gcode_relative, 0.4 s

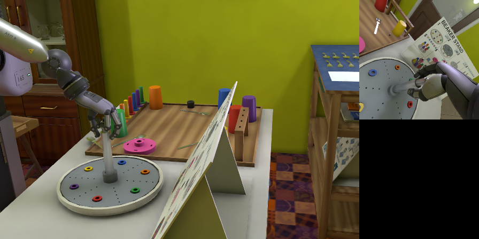R 538 -300 953, -1 0 -100, 100 0 -1, 28, tips 12 19 105, 20 59 105, 5 59 105, -8 34 55. Base. Camera 944 -1129 1336, -23 90 -37, 97 23 -4

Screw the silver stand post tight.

G91 G1 X-0.4 Y-0.9 Z0.8 A-0.3 B0.1 C40.0 S27.7
